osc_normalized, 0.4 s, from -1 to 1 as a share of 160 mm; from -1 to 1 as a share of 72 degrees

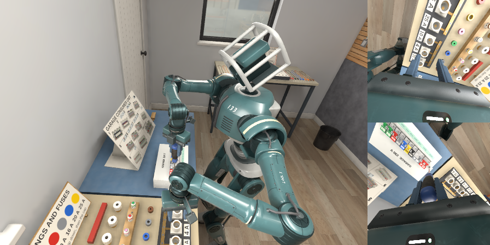R 367 113 244, 0 0 -100, -72 69 0, 29. L 393 377 195, 2 0 -100, 100 -1 2, 42. Base. Camera 473 730 847, -17 -80 -58, -98 17 6

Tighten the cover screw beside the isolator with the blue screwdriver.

[0.004, -0.001, -0.087, 0.000, 0.000, 0.000, 1.00, 0.000, 0.000, 0.000, 0.000, 0.000, 0.000, 0.24, 0.000, 0.000, 0.000]
